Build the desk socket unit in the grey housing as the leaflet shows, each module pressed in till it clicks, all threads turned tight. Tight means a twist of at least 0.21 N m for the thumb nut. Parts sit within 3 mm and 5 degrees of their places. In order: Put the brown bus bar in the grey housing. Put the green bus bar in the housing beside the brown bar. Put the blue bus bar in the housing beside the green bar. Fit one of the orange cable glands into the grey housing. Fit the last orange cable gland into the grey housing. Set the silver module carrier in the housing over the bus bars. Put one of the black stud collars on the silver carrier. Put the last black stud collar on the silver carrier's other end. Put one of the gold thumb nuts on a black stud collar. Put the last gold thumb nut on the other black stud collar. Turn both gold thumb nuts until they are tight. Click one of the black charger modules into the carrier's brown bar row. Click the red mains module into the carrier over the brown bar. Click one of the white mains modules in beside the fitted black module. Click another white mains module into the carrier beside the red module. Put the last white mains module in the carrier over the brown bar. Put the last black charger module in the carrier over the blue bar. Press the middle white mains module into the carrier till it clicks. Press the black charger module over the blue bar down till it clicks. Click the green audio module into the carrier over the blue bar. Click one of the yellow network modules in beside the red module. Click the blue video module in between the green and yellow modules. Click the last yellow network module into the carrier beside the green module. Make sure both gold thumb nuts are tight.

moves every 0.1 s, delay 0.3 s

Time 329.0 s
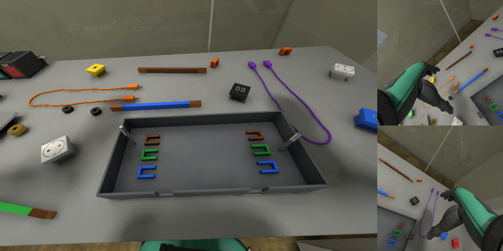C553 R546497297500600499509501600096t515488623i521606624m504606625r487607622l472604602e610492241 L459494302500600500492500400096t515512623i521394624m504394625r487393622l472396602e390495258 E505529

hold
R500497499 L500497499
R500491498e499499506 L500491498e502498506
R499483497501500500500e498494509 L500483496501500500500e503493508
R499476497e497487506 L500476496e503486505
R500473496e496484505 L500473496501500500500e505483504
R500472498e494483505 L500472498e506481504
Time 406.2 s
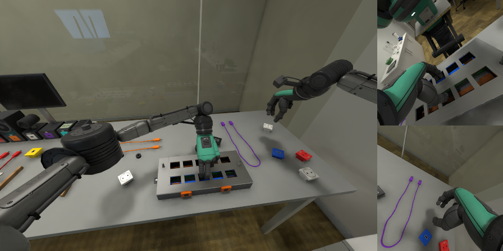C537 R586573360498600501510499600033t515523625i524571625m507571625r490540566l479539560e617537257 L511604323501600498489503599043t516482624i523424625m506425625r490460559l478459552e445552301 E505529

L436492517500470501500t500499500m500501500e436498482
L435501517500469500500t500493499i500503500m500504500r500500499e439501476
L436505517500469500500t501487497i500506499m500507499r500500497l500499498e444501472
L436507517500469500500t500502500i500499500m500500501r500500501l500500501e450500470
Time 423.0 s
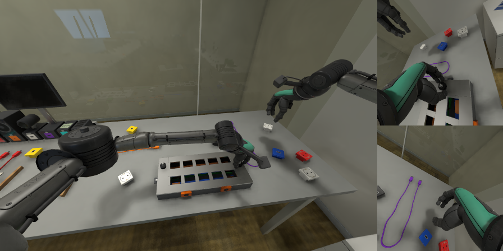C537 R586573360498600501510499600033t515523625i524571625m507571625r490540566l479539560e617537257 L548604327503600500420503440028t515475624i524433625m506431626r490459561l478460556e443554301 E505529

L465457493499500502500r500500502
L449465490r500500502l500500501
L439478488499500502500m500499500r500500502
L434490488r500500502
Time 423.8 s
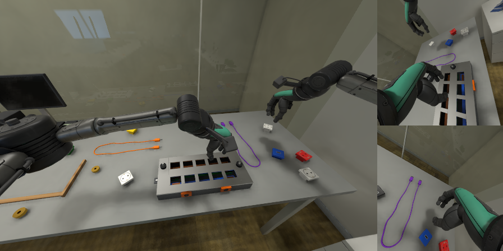C537 R586573360498600501510499600033t515523625i524571625m507571625r490540566l479539560e618537257 L519584321501600500420501440038t515479624i524427625m506427625r490459565l478460558e419545298 E505529

L432508486
L433508486
L433508486
L433509486
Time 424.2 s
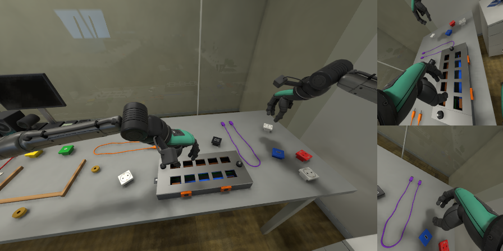C537 R586573360498600501510499600033t515523625i524571625m507571625r490540566l479539560e618537257 L492585316501600500420501440038t515479624i524427625m506427625r490459566l479461559e393544282 E505529

L433508487
L433508487
L433508487e493481432
L433508487e500485438
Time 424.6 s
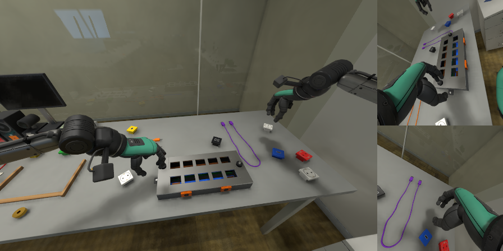C537 R586573360498600501510499600033t515523625i524571625m507571625r490540566l479539560e618537257 L465589310500600500420500440038t515479624i524427625m506427625r490459566l479461559e376539254 E505529

L433507487e505488445
L433508487e507491451
L433508487500500501500e509495461
L434507488e508499467
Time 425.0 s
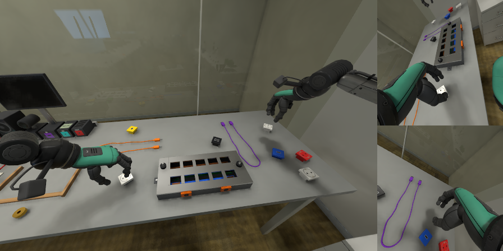C537 R586573360498600501510499600033t515523625i524571625m507571625r490540566l479539560e618537257 L438592305501600500420500440038t515479624i524427625m506427625r490459566l479461559e372532226 E505529

L434508487
L434508487
L433508487
L433507487
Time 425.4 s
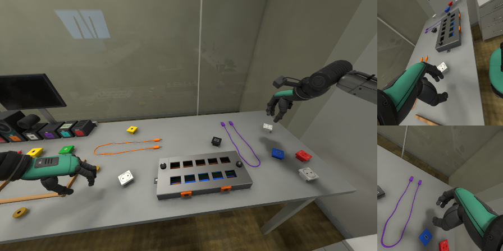C537 R586573360498600501510499600033t515523625i524571625m507571625r490540566l479539560e617538257 L410595300501600500420501440038t515479624i524427625m506427625r490459566l479461559e375530208 E505529

L434508487
L435509487
L440511488
L455515491
